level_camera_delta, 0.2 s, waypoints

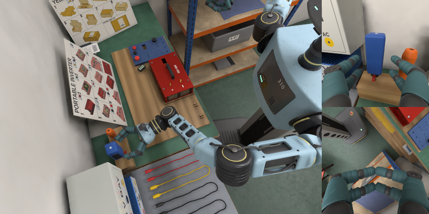R 230 624 802, 0 100 0, -91 0 41, 0, tips 19 -7 108, 19 7 109, -19 7 109, -19 -7 109. L -193 734 183, -85 16 -50, -51 0 86, 66, tips 18 41 131, 19 -41 131, -19 -41 131, -19 41 131. Base. Camera 896, -6 90 43, 100 6 0

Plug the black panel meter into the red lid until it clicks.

R500500500t500501499i500499499m500499499r500501499 L516497509500500500501t500501500i500500500m500500500r500500500 B500500500
